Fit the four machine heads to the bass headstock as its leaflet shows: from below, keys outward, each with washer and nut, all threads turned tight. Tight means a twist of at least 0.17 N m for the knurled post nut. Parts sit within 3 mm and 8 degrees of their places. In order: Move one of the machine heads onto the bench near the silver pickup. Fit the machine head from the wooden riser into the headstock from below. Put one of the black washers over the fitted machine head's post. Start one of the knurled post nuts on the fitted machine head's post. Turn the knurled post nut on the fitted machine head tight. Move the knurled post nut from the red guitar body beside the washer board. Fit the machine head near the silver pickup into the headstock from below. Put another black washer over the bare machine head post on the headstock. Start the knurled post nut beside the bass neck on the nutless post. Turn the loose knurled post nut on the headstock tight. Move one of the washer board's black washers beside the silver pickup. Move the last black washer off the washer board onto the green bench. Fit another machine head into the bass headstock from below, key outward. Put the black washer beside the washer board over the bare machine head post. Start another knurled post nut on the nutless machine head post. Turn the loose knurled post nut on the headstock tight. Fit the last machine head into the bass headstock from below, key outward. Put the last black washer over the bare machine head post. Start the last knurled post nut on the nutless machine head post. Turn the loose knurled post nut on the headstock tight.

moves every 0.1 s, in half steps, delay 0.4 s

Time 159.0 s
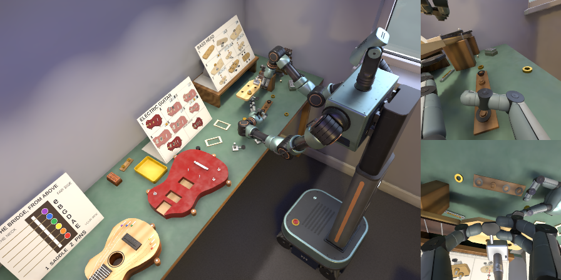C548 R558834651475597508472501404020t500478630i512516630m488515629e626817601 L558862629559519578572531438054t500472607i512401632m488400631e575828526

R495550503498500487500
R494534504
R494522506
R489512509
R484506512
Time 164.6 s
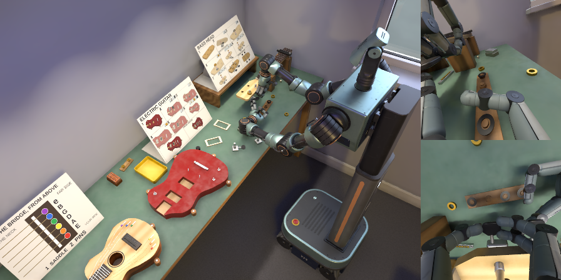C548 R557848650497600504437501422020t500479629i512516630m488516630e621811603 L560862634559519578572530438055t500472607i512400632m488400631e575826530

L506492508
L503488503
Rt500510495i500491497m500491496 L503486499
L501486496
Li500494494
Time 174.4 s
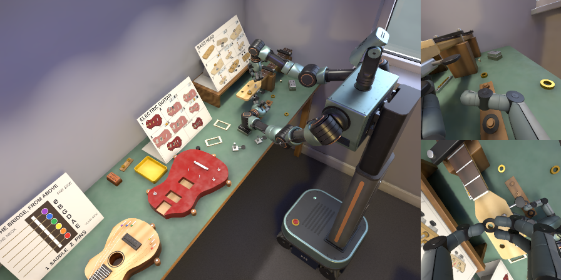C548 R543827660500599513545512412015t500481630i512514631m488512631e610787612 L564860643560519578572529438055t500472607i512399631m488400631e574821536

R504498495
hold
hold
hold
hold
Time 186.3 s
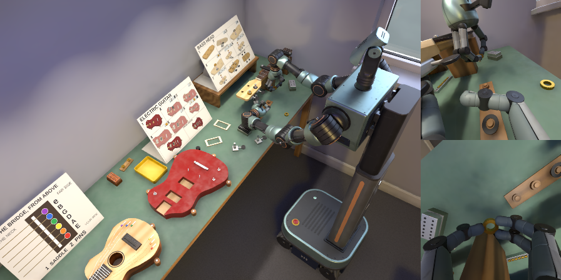C548 R577855671506600500413505451016t500481629i512515631m488513630e633813619 L564860643560519578573529437056t500472606i512398630m488400631e574821536

R419416470512416508500
R421430464511416506500
R427452459510412503500
R438474459507412498500
R457500463502420494500
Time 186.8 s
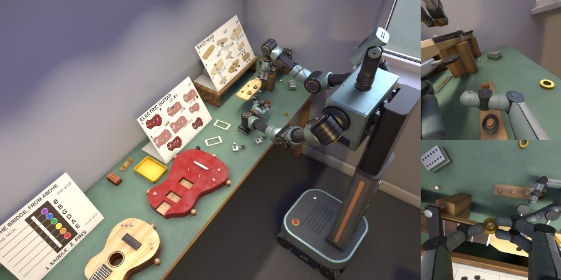C548 R559831666497600509469507405016t500481629i512515631m488513630e621803616 L564860643560519578572529437056t500472606i512398630m488400631e574821536

R476516469497430491500
R492530474495440488500
R500532479495452488500
R506524483494468492500
R506514489495480496500
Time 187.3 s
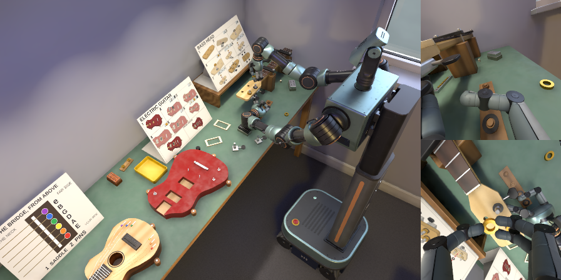C548 R543824657491599508543511410016t500481629i512515631m488513630e612792611 L564860643560519578572529437056t500472606i512399630m488400631e574821536

R506508494
hold
hold
Ri500495497
R503496497
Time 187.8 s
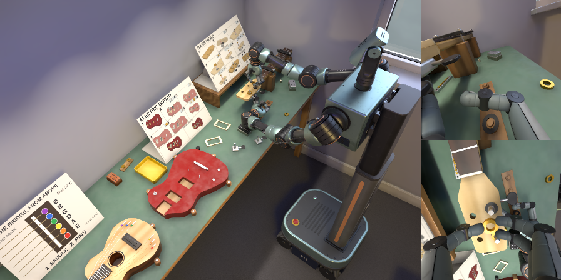C548 R542831653497600502571503430016t500481629i512515631m488513630e611789611 L564860643560519578572529437056t500472606i512398630m488400631e574821536

Rt500502499i500496497
Rt500502500m500499500
hold
Ri500496498
hold
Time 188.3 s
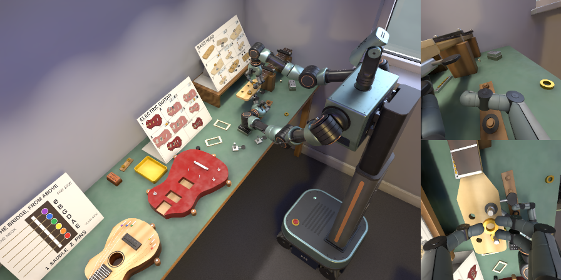C548 R542831653497600501571503430016t500481629i512515631m488513630e611790611 L564860643560519578572529437056t500472606i512398630m488400631e574821536

R503498497501500498500
R510502503500498494500
R515504511499498489500
R517506512499500491500
R515506507500500494500
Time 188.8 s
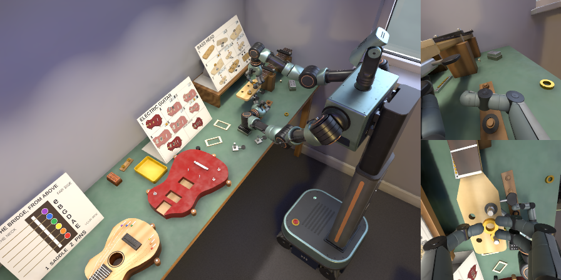C548 R543831653497600502571503429017t500480630i512515631m488513631e611790611 L564860643560519578572529437056t500472606i512398630m488400631e574821536

R508508501
R505508497
R504514495
R504520495
R503518497
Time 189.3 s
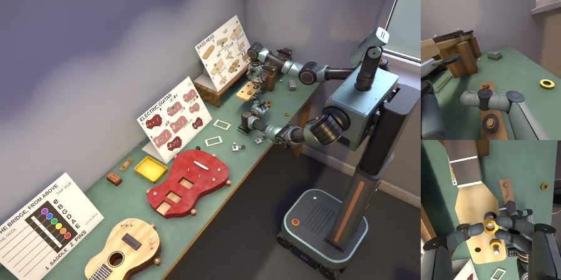C548 R545834656504600501572497430017t500480630i512515631m488513631e611786614 L564860643560519578572529437056t500472606i512398630m488400631e574821536

R503512497
R503504497499500502500
R503500497501500504500
R503498497500500506500
R503500497500500506500
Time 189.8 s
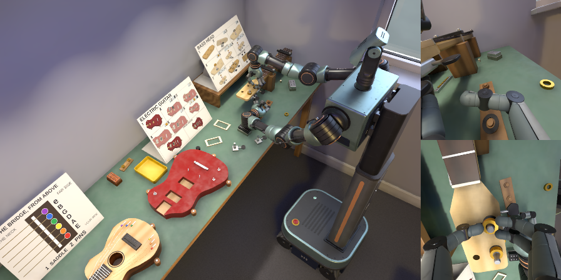C548 R545838656505600501572497430017t500481630i512515631m488513631e611787614 L564860643560519578572529437056t500472606i512398630m488400631e574821536

Rt500502499m500498499
hold
Rt500503498
hold
R503498499500508500500
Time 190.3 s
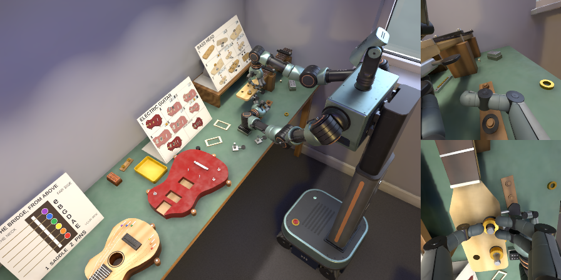C548 R545839656500600501572500430016t500481630i512515630m488514631e612791613 L564860643560519578572528437056t500472606i512398630m488400631e574821536

R503498499500546500500
R503500499500588500500
R503500499500608500500
R503498499502616501500
R503498497502614501500
R503500497502614501500
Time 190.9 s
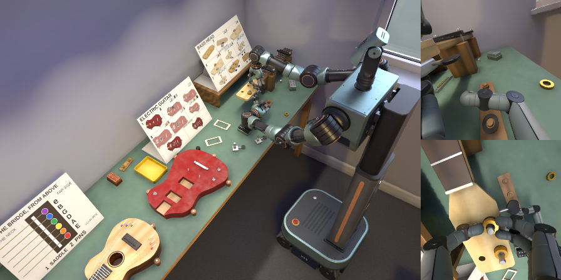C548 R545839656501600500554500416016t500481629i512515630m488514631e612791613 L564860643560519578572528437056t500472606i512398630m488400631e573821536

R503500497500616500500
R503498497500614500500
R503498497502614501500
R505498497502616501500
R503500497501616503500i500497499
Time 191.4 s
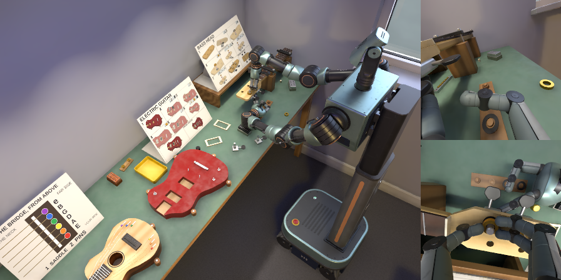C548 R545839656501600501455501411016t500481629i512514630m488514630e612791613 L564860643560519578572528437056t500472606i512398630m488400631e573821536

R503500497499616502500m500497499
R503498497500614500500
R503498497500614500500
R504498495502614501500
R504498495502614501500
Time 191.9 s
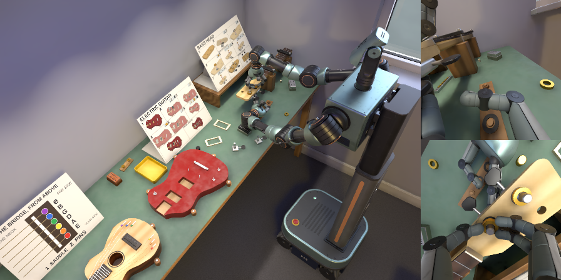C548 R545839656500600501400500494016t500481629i512514630m488513630e612791613 L564860643560519578572529437056t500472606i512398630m488400631e574821536

R504500495500614500500
R502500494500616500500
R501498496500614500500
R501498496502614501500
R501500496502612501500
